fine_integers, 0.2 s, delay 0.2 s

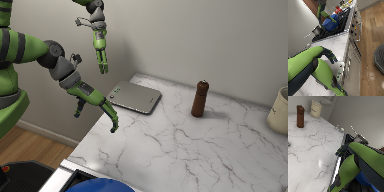R 600 110 178, 0 0 -100, 100 0 0, 118, tips 15 -28 141, 23 110 144, 6 110 144. L 421 460 143, 5 5 -100, -61 79 1, 94, tips 15 14 145, 23 -95 144, 6 -95 144. Camera 958 -365 762, -29 72 -64, 92 39 3
59998,10968,17767,22222,22203,-22,11810,1507,-2774,14082,2316,11015,14384,617,11042,14375,42107,45986,14323,-9915,29110,469,9398,1546,1402,14538,2306,-9488,14382,596,-9503,14368

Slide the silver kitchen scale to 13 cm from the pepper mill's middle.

59992,10987,17766,22225,22206,-13,11810,1507,-2774,14083,2316,11015,14384,617,11042,14376,42404,46441,6591,-1798,30160,257,9180,1538,1199,14514,2309,-9465,14383,600,-9481,14366
